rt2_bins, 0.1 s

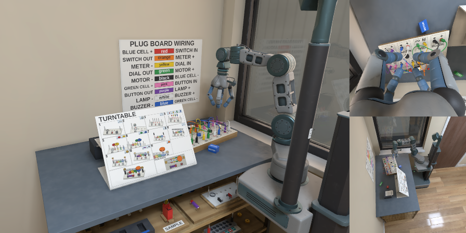R 533 -21 233, 5 0 -100, 75 66 4, 42, tips 0 -31 158, 30 0 158, 0 30 158, -30 0 157. Base. Camera -467 866 610, 81 -49 -33, -51 -86 2

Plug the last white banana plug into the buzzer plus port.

0 112 127 134 130 117 128 134 128 128 128 128 128 128 128 128 128 128 128 128 128 128 128
